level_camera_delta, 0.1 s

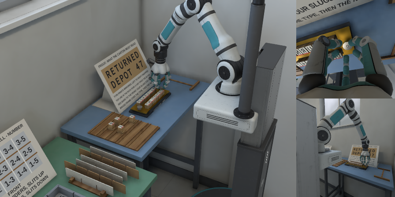R 61 1154 2078, 0 100 0, 98 0 -18, 39, tips 0 -27 145, 26 -10 146, 18 21 146, -14 23 146, -26 -8 146. Base. Camera 1220, 0 51 86, 100 1 0

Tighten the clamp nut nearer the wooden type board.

R484491473500487500503t500498500i502500500m499501500r497501501l498499500 B500500500
